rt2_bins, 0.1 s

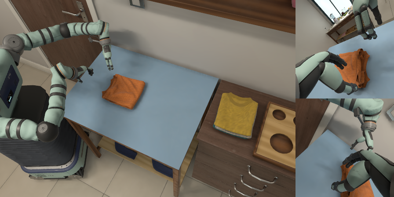R 478 107 126, -1 10 -100, 67 74 7, 53, tips 13 7 104, 18 72 105, 3 72 105. L 600 196 117, -4 -13 -99, -32 94 -11, 52, tips 12 -7 104, 18 -72 105, 3 -72 105. Base. Camera 917 -712 1125, -8 55 -83, 100 0 -10

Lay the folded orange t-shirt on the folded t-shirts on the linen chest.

0 131 125 127 131 129 116 88 128 128 128 128 128 128 128 128 128 129 128 126 127 130 135 89 128 128 128 128 128 128 128 128 128 128 128 128
